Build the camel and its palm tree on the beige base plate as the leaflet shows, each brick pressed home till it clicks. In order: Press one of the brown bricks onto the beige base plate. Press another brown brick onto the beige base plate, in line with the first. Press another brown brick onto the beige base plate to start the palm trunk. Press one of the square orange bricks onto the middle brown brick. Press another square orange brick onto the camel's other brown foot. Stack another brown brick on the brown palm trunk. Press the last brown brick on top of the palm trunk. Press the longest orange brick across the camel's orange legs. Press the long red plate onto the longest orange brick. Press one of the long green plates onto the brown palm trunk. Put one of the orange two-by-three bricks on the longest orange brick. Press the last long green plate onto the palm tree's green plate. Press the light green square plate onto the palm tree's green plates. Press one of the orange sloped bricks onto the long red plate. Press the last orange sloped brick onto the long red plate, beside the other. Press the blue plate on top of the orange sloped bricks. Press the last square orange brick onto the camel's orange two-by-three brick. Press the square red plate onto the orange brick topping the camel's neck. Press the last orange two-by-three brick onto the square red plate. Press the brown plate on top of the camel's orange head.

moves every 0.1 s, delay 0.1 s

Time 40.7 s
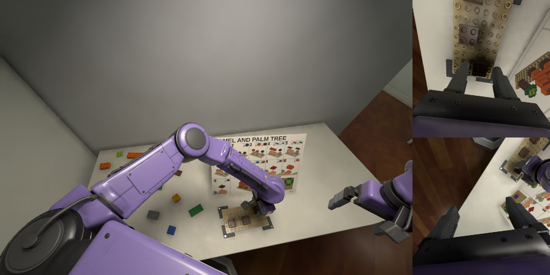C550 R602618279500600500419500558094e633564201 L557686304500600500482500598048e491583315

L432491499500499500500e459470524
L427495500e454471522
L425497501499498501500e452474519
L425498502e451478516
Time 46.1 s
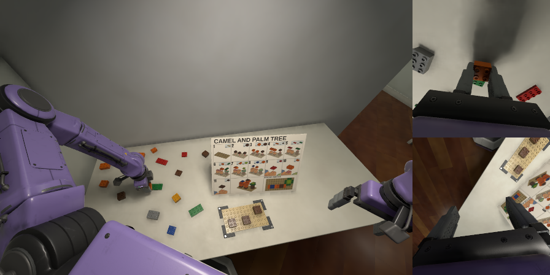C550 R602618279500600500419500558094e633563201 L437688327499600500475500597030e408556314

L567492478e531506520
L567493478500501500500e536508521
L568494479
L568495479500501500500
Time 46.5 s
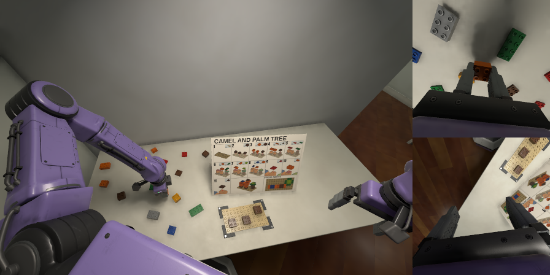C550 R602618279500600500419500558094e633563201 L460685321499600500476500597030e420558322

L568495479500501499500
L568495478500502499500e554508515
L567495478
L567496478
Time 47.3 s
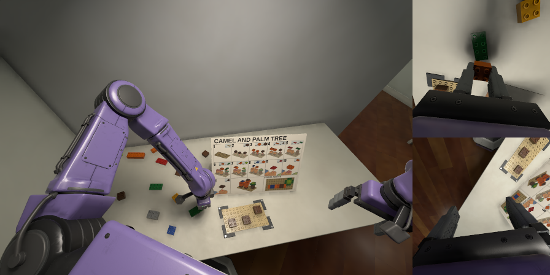C550 R602617279500600500419500558094e633563201 L504682307499600500479500598030e457563328

L567499479e553513489
L567499479500501499500e551516486
L568501479e548519484
L563502480500502499500e545520482
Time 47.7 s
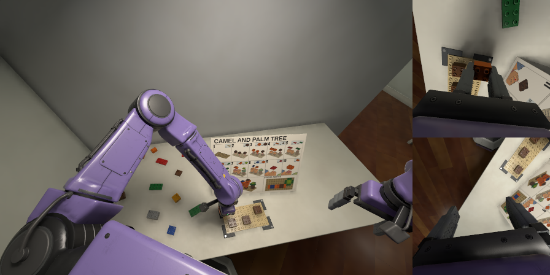C550 R602618279500600500419500558094e633563201 L526682300499600500480500598030e475568324

L556504483
L542506487
L528509492
L515510496
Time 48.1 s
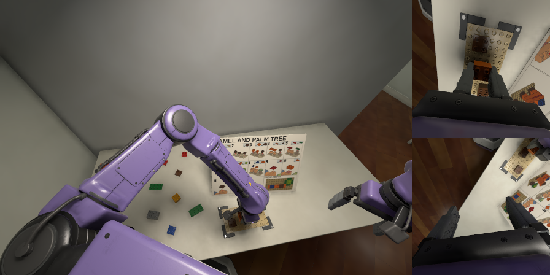C550 R602618279500600500419500558094e633563201 L544684294500600500482500598030e486574318

hold
hold
hold
hold
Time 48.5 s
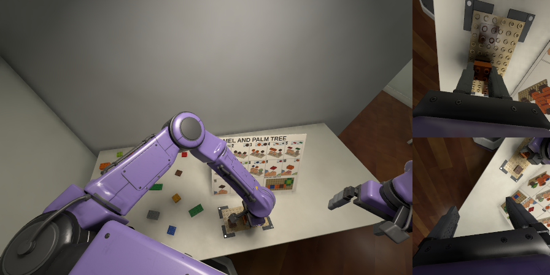C550 R602618279500600500419500558094e633563201 L547686294500600500482500598030e488576317

Le499503502
L500500500e490514506
Le482528510
Le474538512
Le474542509
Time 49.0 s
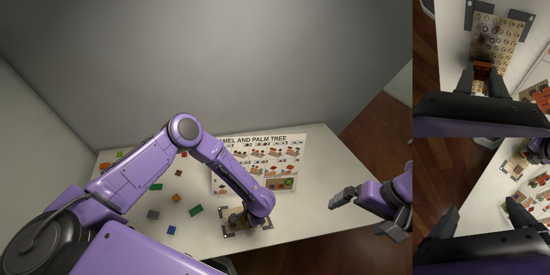C550 R602618279500600500419500558094e633564201 L547686294500600500482500598030e483583320

L500500500500500500500e475544505
L500500500e479537502
Le487524500
hold
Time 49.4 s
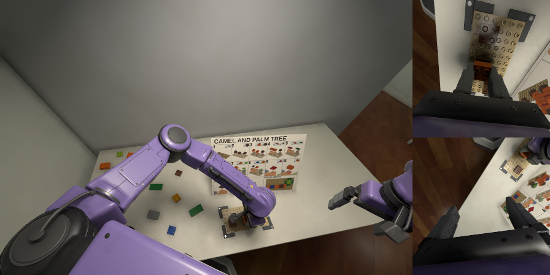C550 R602618279500600500419500558094e633563201 L547686293500600500482500598030e476595321

hold
hold
L500502501
L500503501
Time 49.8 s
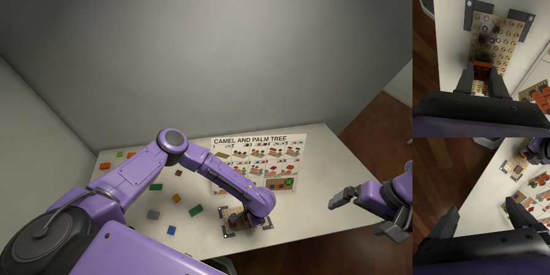C550 R602618279500600500419500558094e633563201 L547686294500600500482500598030e476596321

L500505501
L500506500
L500509500
L500512500
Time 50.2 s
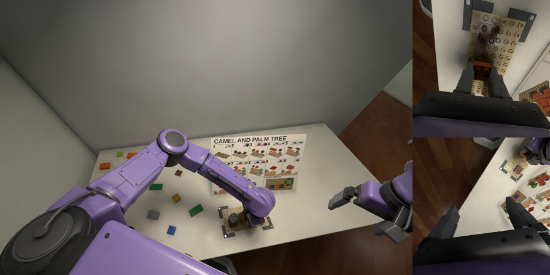C550 R602618279500600500419500558094e633563201 L547688294500600500482500598030e476596321

L500511500
L500508500
L500505500
L500501500
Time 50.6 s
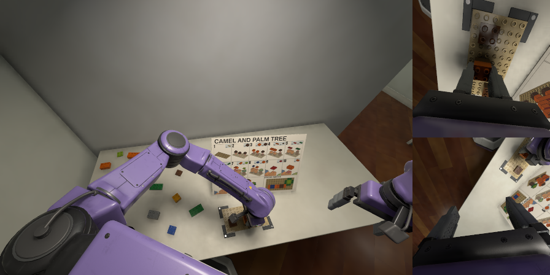C550 R602618279500600500419500558094e634564201 L547689294500600500482500598030e477597321

hold
hold
hold
L499500500
hold
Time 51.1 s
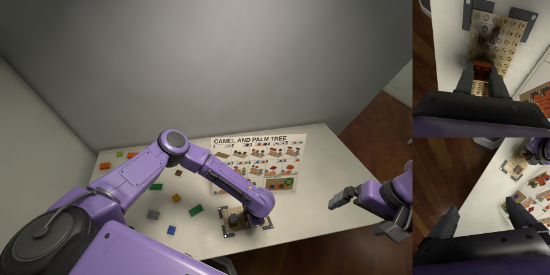C550 R602618279500600500419500558094e633563201 L547688294500600500482500598030e476596320

hold
L500500500500500500518
hold
hold
hold
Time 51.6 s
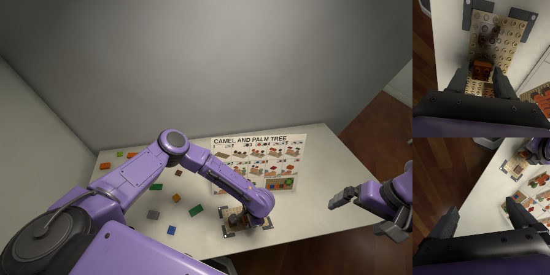C550 R602618279500600500419500558094e633563201 L547688294500600500482500598048e476596320

L500494500e498501501
L500483500
L491474500500498500500
L476472500500495500500
L457479501500491500500e465480517
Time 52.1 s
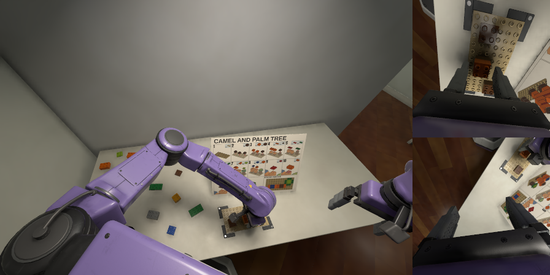C550 R602618279500600500419500558094e633563201 L546683294500600500481500598048e473592323

L441487502500489500500e451484518
L431493503500487500500e442486516
L426497503500486501500e437489512
L426499504499485501500e435489507
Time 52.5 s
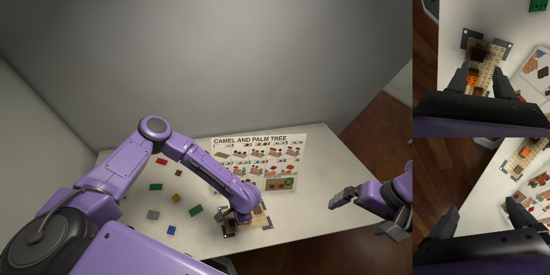C550 R602618279500600500419500558094e633563201 L527678295501600501469500595048e456587328

L426500505499485501500e429490502
L426501506500485501500e427491496
L425501507500485501500e424492488
L425502508500485501500e421492480
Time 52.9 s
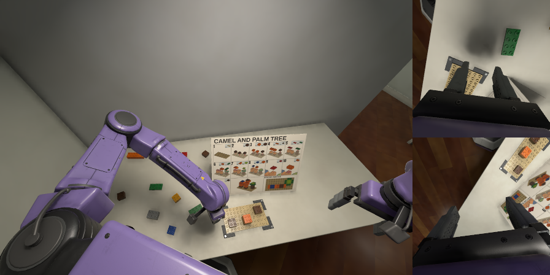C550 R602618279500600500419500558094e633564201 L503678296501600500454500589048e432584328

L425502508500486501500e418491471
L425502508500486501500e416493459
L426502508500486501500e415495446
L426503509500485501500
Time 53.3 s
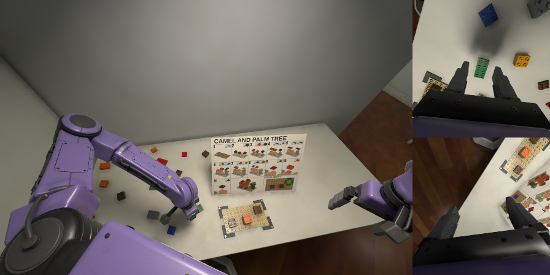C550 R602618279500600500419500558094e633563201 L479678299500600500440500580048e405581315

L426504509500485501500
L426504508500485501500
L426504507500485500500
L426504506500485500500
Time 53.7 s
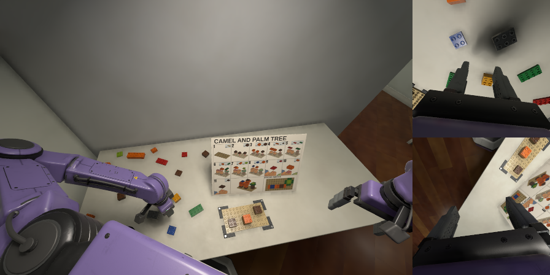C550 R602618279500600500419500558094e633563201 L455679302501600500428500569048e381582287

L425505505500485501500
L424505504500486501500
L424506502500486502500
L424506500500486501500
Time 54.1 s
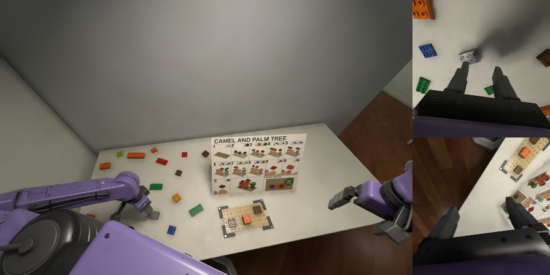C550 R602618279500600500419500558094e633563201 L431680304501600500417501556048e375582256

L424506498500485501500
L425506495500485501500
L426506492500485501500
L427507488500486501500
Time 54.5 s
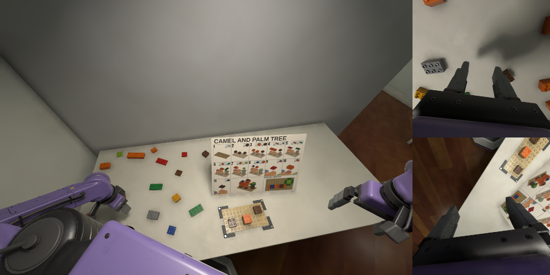C550 R602618279500600500419500558094e633563201 L407682303501600500409501541048e377579240

L428508484500486501500
L433509481500487501500
L442509481500489500500e503492488
L456510484501492500500e501494495
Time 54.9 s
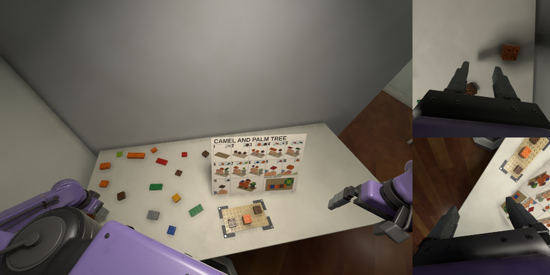C550 R602618279500600500419500558094e633563201 L384685298500600500404500527048e379577233

L471512489500494501500
L484511493500497501500
L493507497
hold
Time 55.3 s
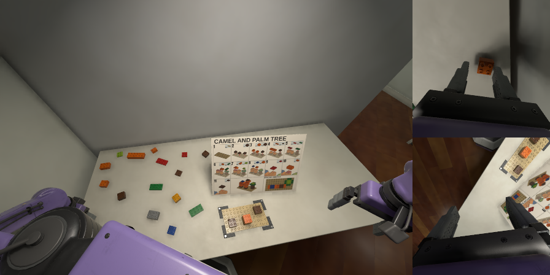C550 R602618279500600500419500558094e633564201 L374689294500600500402500521048e379576233

hold
hold
L498500503
L496501506
L496506506
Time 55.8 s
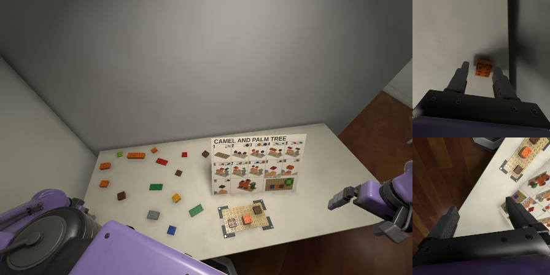C550 R602618279500600500419500558094e633564201 L373690294500600500402500520048e378577234

L498511504
L499515501
L500514500
L500509500
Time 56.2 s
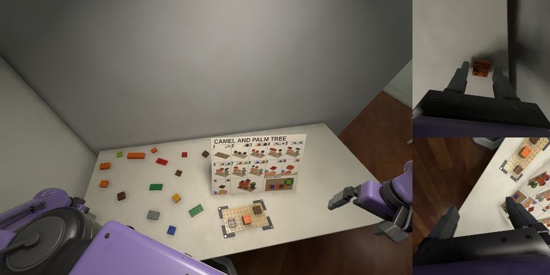C550 R602618279500600500419500558094e633564201 L372693296500600500402500520048e377579237

hold
L500501500
hold
hold
L500500500500500500460
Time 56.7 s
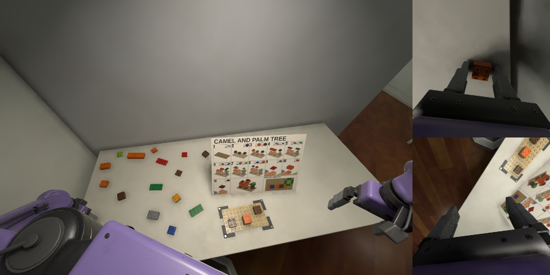C550 R602618279500600500419500558094e633564201 L372695296500600500402500520048e377579237

L500500500500500500460
L500500500500500500460
L500500500500500500490
L504496501500501500490
L510490502500502500490
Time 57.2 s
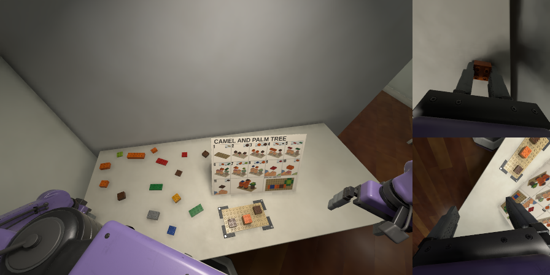C550 R602618279500600500419500558094e633564201 L372695296500600500402500520030e377579237

L522485504500505500500e501493495
L536485507500508500500e500494498
L551487509500511500500e499497503
L561489511500513500500e497499511
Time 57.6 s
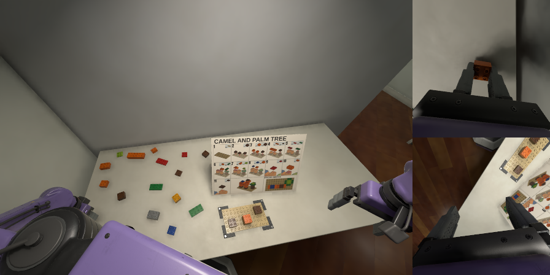C550 R602618279500600500419500558094e633563201 L378691297500600500403500525030e378577236

L567491511500514500500e495500517
L569492510500514499500e495503525
L569493509500515499500e495507530
L570493508500515499500e495509535
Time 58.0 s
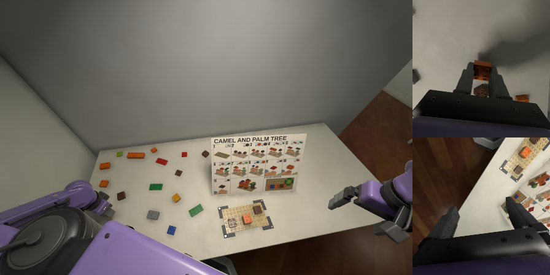C550 R602617279500600500419500558094e633563201 L402687301500600500409500541030e376577244

L570494506500515500500
L570494504500515500500
L570495504500515500500
L570495503500515499500
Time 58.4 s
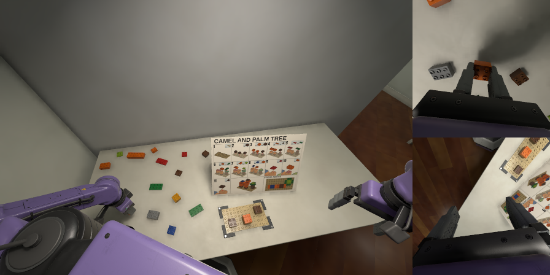C550 R602618279500600500419500558094e633563201 L425685303499600500417499556030e375581260

L570495501500515499500
L570495500500515499500
L570496498500515500500
L570496498500515500500
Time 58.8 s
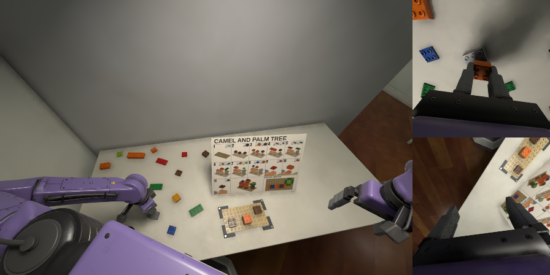C550 R602618279500600500419500558094e633563201 L448684303500600501428499570030e383582289

L570497496499515500500
L570497495499515499500e570502571
L570497493499515499500e573506558
L571497491499515499500
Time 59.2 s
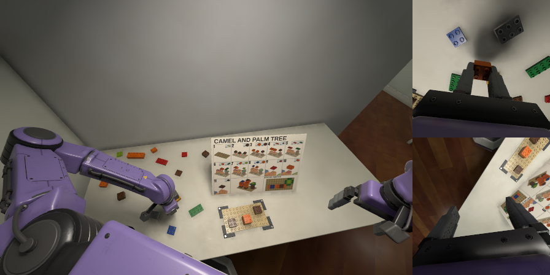C550 R602618279500600500419500558094e633563201 L470683302499600500441499581030e405581316

L571498490500515499500
L571498490500514499500e576509529
L571499488500514499500
L570499487499514499500
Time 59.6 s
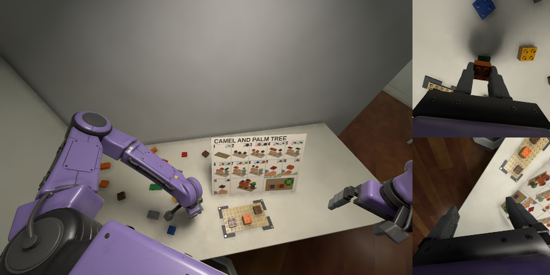C550 R602618279500600500419500558094e633563201 L493682299499600501456499590030e431584327

L570500486499515499500e571510506
L569501485499515499500e567512500
L565502485500514499500e561513495
L558503486500512499500e553513492
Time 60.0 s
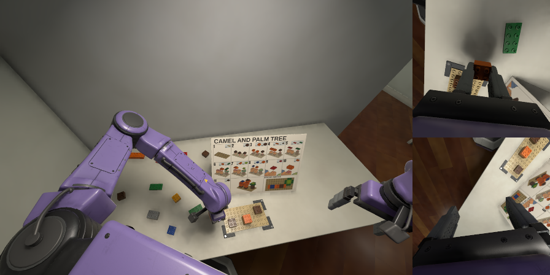C550 R602618279500600500419500558094e633563201 L516683295499600500471500596030e454587328

L545505489500509499500
L529509493499506499500
L516510497
L506507499500502499500
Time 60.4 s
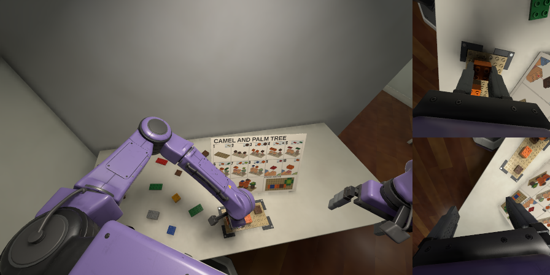C550 R602617279500600500419500558094e633563201 L530684291499600500481500598030e465591326

hold
hold
hold
L500502501
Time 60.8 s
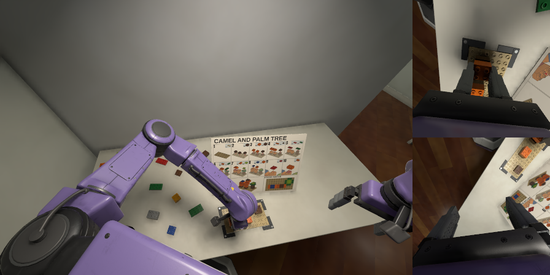C550 R602617279500600500419500558094e633563201 L531686291500600500483500598030e466591326

L500503501
L500505501
L500506500
L500509500
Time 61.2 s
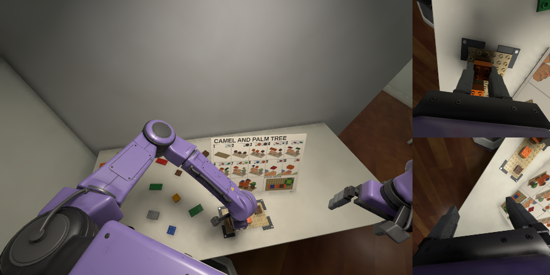C550 R602617279500600500419500558094e633563201 L531687291500600500483500598030e466592325

L500511500
L500511500
hold
L500505500
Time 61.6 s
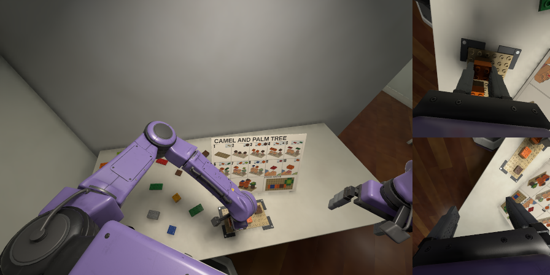C550 R602617279500600500419500558094e633563201 L532688292500600501483499598030e467592325

L500501500e497503500
hold
hold
hold
L500501500500499500518
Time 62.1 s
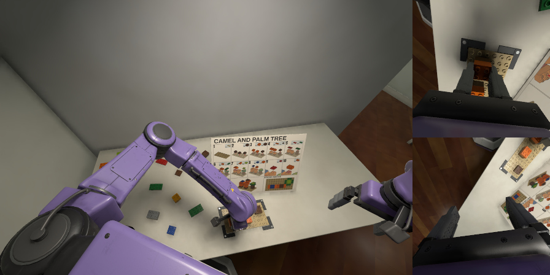C550 R602618279500600500419500558094e633563201 L531688291500600500483500598030e466593325

hold
hold
hold
hold
hold
